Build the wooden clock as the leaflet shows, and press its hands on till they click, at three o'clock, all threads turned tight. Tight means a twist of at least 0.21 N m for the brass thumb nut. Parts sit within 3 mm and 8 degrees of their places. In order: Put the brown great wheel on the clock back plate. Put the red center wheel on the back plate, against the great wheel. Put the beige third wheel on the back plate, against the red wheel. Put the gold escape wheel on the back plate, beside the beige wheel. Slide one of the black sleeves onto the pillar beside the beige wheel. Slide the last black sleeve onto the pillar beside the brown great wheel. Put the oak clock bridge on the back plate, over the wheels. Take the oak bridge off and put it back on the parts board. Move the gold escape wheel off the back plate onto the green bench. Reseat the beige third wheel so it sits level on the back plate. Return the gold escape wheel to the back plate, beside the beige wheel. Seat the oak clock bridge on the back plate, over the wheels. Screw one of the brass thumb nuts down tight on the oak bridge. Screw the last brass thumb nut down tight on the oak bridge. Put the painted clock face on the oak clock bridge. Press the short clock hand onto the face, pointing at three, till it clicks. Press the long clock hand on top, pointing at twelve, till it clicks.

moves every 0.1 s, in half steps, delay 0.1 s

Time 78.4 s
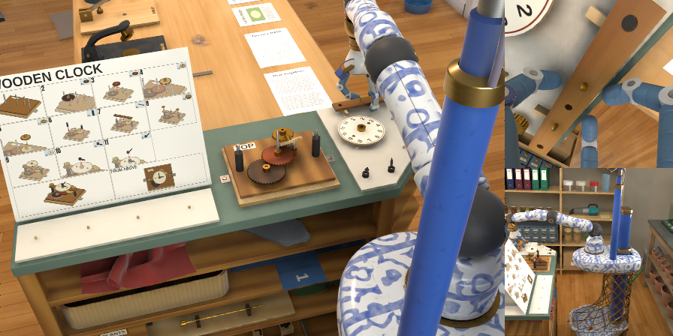C541 R560717562511599489473514595050t500461644i524516634m473516635e556645489

hold
Rt500499498
Rt500499498m499500500
Rt500498498
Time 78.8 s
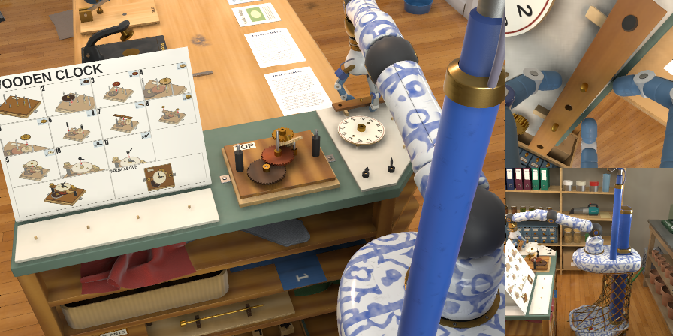C541 R560717562511599488474514595056t500461642i530517636m471517636e556645489

R500500498
Rt500498502
Rt500500502
R500500498t500502500
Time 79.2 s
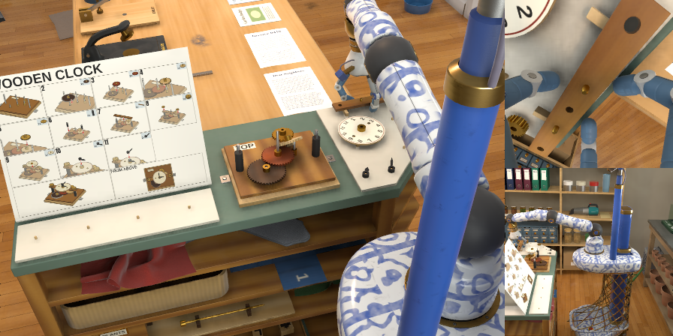C541 R560718562511599488473514595057t500459642i530517636m470517635e555644488

hold
R502500498t500502498
R502500498
R502496496
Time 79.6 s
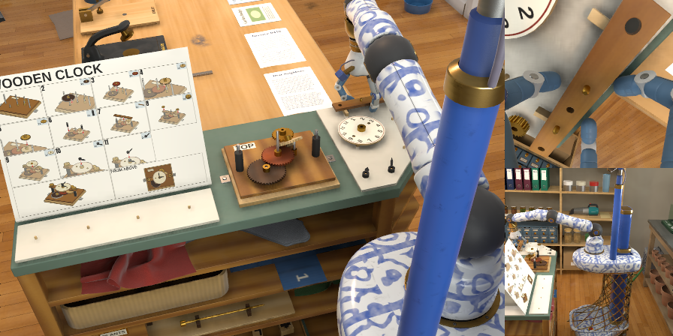C541 R560717562510599489474514595056t500462641i530518636m470517635e555643488

R500486498t500501499
R498474498t500502497
R498466498500496500500t500503496i499498500
R485464488500490500500
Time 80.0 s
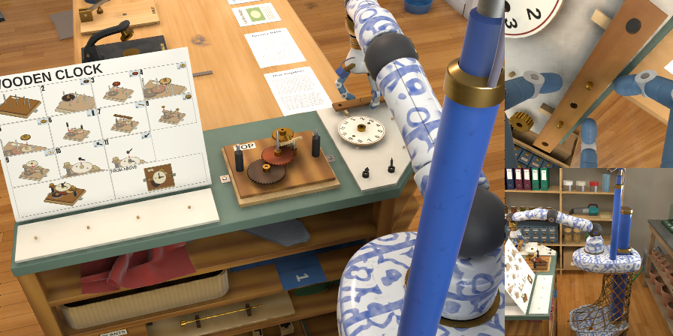C541 R560715561510599489474514595055t500463639i531518636m470517635e555642488

R465468472502480502500
R443472454502468504500
R426472438504454504500
R415472430503444506500e454418425
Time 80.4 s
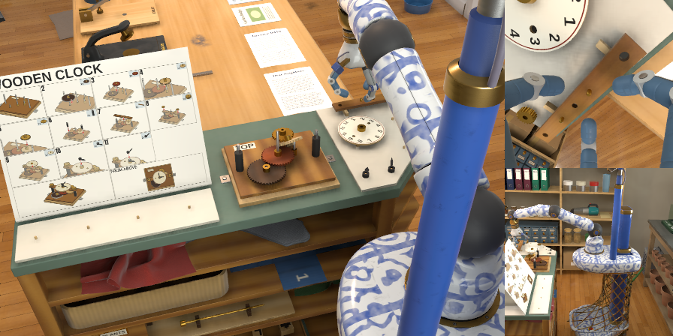C541 R551707554510599492455512589053t500465636i530517636m470517635e548626477

R411472426501438506500
R411472426501436508500i500501500
R411470428501436510500
R413470428499438508500
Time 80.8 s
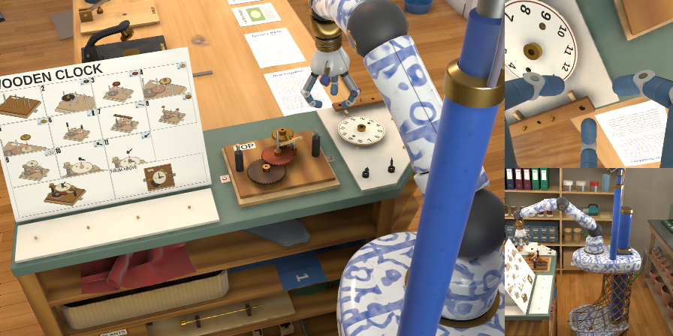C541 R531701538507600500419506558053t500465636i530517636m470517635e543611461

R411472428497440508500
R415476432497450508500
R426484440497462506500
R441496453498474504500
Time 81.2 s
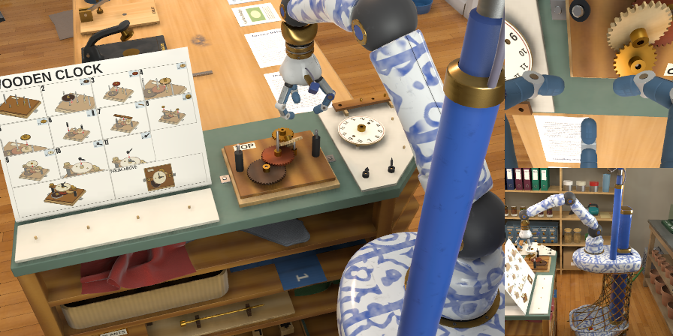C541 R514696524502600501403501524053t500465636i530518636m470517635e542605453

R465510472
R483514486
R494508495
hold
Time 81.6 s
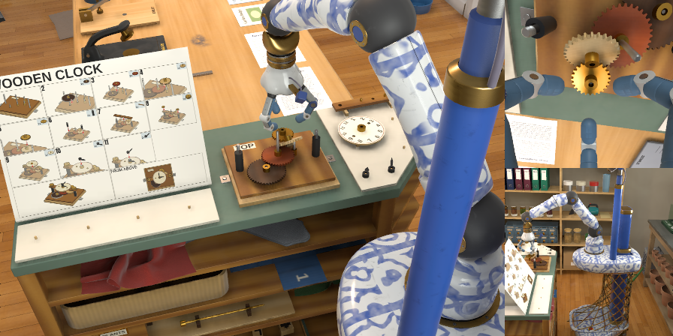C541 R505697517500600500401500513053t500465636i530518636m470517635e541604450

hold
R500504500t500502498i498498497m502499497
R500508500t500505497i496497497m504498497
R500514500t500505497m504498498
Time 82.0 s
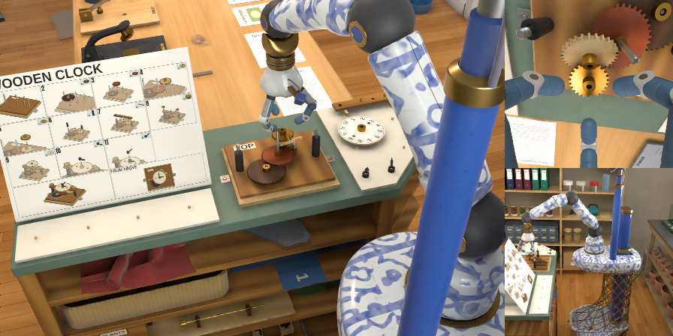C541 R505698517500600500401500513049t500467634i528516634m472516633e541604450

R500516500i496498499m504498499
R500516500i495497500m505497500
R500518500t500501500i495497500
R500518500t500502500i495497500m504497500
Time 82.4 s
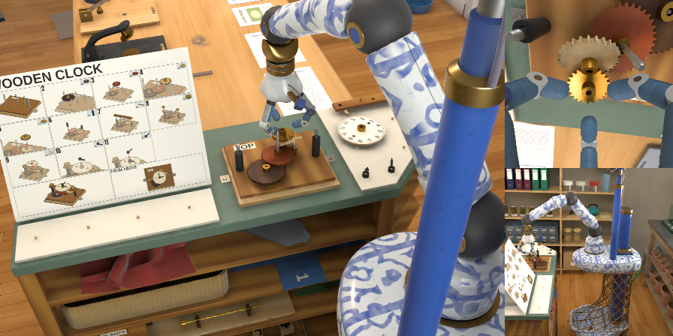C541 R505701517500600500401500513040t500470633i523514633m476514633e540605451

R500516500i495497500m505497500
R500512500t500506500i495497500
R500508500i495497500m505498500
R500504500t500505500i495497500m505498500
